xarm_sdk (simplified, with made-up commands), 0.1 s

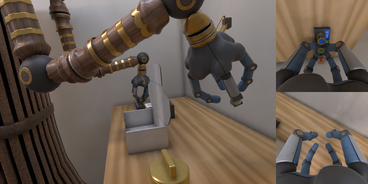R 659 -367 208, 53 31 -79, -13 -89 -43, 46, tips 0 -33 179, 33 0 179, 0 33 179, -33 0 179. L 481 313 53, -15 15 -98, -70 -72 0, 15, tips 0 16 177, 15 0 177, 0 -18 177, -17 0 177. Base. Camera 376 -777 319, 9 98 -19, 99 -11 -11
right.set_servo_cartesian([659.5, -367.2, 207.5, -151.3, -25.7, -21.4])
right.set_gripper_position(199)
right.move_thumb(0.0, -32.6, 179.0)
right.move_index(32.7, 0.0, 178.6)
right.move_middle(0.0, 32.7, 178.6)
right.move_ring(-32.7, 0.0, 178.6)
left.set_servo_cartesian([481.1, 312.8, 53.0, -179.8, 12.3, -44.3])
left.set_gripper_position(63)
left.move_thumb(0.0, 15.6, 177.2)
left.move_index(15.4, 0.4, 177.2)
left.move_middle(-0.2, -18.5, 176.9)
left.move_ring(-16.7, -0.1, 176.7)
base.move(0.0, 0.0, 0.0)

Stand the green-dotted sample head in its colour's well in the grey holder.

right.set_servo_cartesian([659.3, -367.2, 207.6, -151.3, -25.8, -21.4])
right.set_gripper_position(200)
right.move_index(33.0, 0.0, 179.3)
right.move_middle(0.0, 33.0, 179.3)
right.move_ring(-33.0, 0.0, 179.3)
left.set_servo_cartesian([481.0, 312.8, 53.3, -179.8, 12.2, -44.3])
left.set_gripper_position(0)
left.move_thumb(0.0, 11.4, 175.2)
left.move_index(12.5, 1.4, 175.6)
left.move_middle(-0.9, -13.4, 174.5)
left.move_ring(-13.9, -0.5, 174.7)
base.move(-0.1, -0.2, 0.0)
